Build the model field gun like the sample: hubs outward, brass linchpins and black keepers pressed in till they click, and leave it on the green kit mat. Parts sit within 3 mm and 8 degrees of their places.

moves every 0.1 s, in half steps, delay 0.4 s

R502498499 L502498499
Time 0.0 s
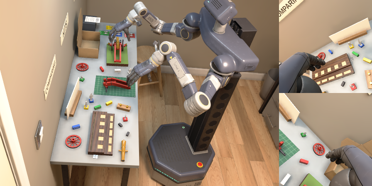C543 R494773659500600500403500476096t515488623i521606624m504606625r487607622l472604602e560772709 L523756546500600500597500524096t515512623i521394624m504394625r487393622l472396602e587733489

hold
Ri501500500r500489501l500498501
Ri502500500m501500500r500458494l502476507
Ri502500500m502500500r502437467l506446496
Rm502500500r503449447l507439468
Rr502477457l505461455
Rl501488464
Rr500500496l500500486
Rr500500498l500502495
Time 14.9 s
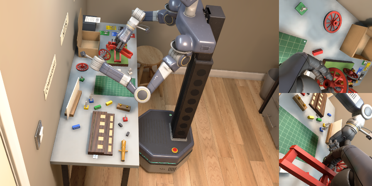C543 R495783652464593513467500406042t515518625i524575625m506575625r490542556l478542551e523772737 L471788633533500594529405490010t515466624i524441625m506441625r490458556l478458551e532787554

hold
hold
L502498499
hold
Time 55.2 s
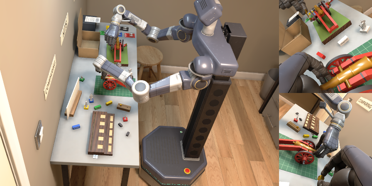C543 R483785655495597477476476406001t515534624i516557625m507544565r490542558l478541553e553781697 L474811610503600502506502400012t515469624i523442625m506441624r490457556l478459551e527760529

Lt500502500i500498500m500498500e499494503
Lt500503500i499497500m500496500
L503494497t500504500i499496500m500495500
L503480497t500505500i500492500m500494500r500502503l500501504
L502464499t500502500m500495500l500501503
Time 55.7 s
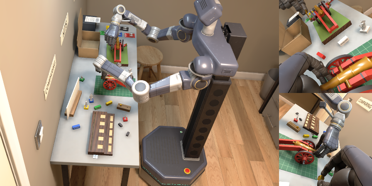C543 R483785655495597477476476406001t515534624i516557625m507544565r490542558l478541553e553781697 L474810610503600502506502400014t515470624i524441626m506441625r490457556l478459551e527760529

L502460499r500502507l501502506
L504462499r500500504l501500503
L503476497r500500503l500500503
Lr500500502l500500502
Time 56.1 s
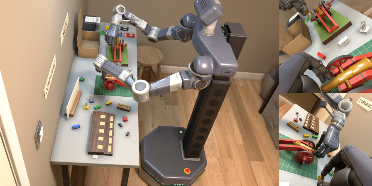C543 R483785655495597477476476406001t515534624i516557625m507544565r490542558l478541553e553781697 L474809610503600502506502400023t514474624i523436626m506435625r490457556l478459552e527758529

Lr500500502
Lr500500502
R501498497500502500500 Lr500500502l501500501
R503502489502512499500 L505496490502498499500
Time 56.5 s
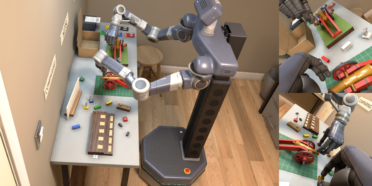C543 R483785655495597477476476406001t515534624i516557625m507544565r490542558l478541553e553781697 L474801610503600502506502400028t514475624i523432626m506432625r490459562l478460557e526755529

R504506478504524499500e517516501 L507492481503496501500r500501501
R504508465506536498500 L509488470504496501500e510498465
R504508459508546498500 L513486460504496501500
R505506455508550498500 L514482450507494502500
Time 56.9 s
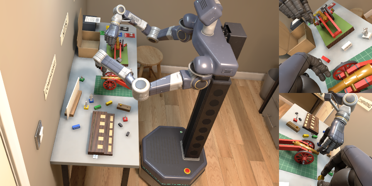C543 R483785654495597477475476406001t515534624i516557625m507544565r490542558l478541553e553781697 L474801610504600502506502400028t514475624i523432626m506432625r490459565l479460559e526755529

R504506453508550498500 L516478445509492501500
R502508453505550496500 L516478438509490501500
R503508455505550494500t501505499i501495499 L516478436507492502500e533502439
R503510455505550494500t501507498i501494498 L516476436507492502500
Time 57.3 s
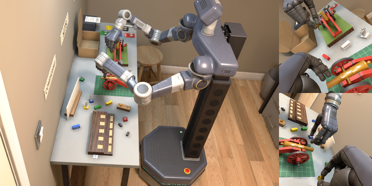C543 R483787647491598484448482417001t515534624i516557625m507544565r490542558l478541553e558786697 L476799603502600506510505401028t514475624i523432626m506432625r490460566l479460559e528755521

R503512457505550494500t501506499i501495499 L516476438509490501500
R502514460505550494500t501507498i501494498 L518478438509490501500
R501516462504552492500t500508497i501492497m500501499r499501499l500500499e465492469 L518476438508492504500e542508453
R501520464502552493500t500506498i501493497m500501498l500501499e464492465 L517478440508492504500e541504458
